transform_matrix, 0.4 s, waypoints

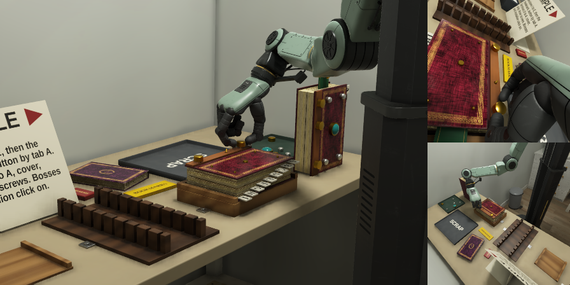R 536 174 91, 1 0 -100, -28 96 0, 12, tips 22 35 129, 23 78 130, 8 53 90, -14 48 79. Base. Camera -1068 545 535, 95 -18 -26, -18 -98 1
matrix: -0.959 -0.283 0.009 0.536 -0.283 0.959 -0.001 0.174 -0.009 -0.003 -1.000 0.091; gripper: 0.012; thumb: 0.022 0.035 0.129; index: 0.023 0.078 0.130; middle: 0.008 0.053 0.090; ring: -0.014 0.048 0.079
base: 0.000 0.000 0.000

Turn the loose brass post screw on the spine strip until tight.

matrix: -0.623 -0.782 0.005 0.533 -0.782 0.623 -0.002 0.176 -0.001 -0.005 -1.000 0.091; thumb: 0.022 0.034 0.128; middle: 0.008 0.053 0.089; ring: -0.014 0.048 0.080
